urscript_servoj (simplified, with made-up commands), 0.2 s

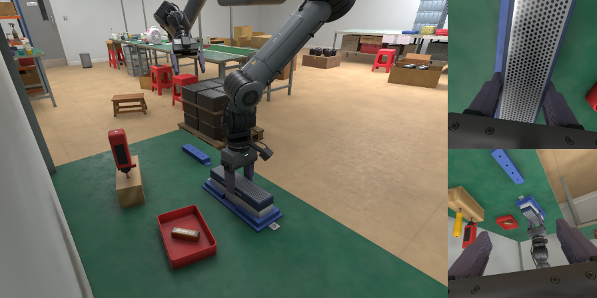R joints 23 26 -50 126 -72 -40 64, 302 51 313, 12 64 -76, -98 18 0, 94. L joints 34 64 -77 78 -47 -14 15, 343 488 62, 0 1 -100, 99 17 0, 57. Torso joints 642. Base. Camera 674 1026 515, -41 -78 -47, -88 48 -2
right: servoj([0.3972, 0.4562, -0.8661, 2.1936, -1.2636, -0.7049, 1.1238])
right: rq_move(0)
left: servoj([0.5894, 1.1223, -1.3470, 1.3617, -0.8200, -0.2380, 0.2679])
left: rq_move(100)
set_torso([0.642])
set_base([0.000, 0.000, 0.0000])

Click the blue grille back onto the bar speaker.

right: servoj([0.3961, 0.4560, -0.8662, 2.1920, -1.2614, -0.7053, 1.1203])
left: servoj([0.5934, 1.1292, -1.3433, 1.3727, -0.8285, -0.2410, 0.2744])
left: rq_move(126)
set_base([0.000, 0.000, 0.0002])
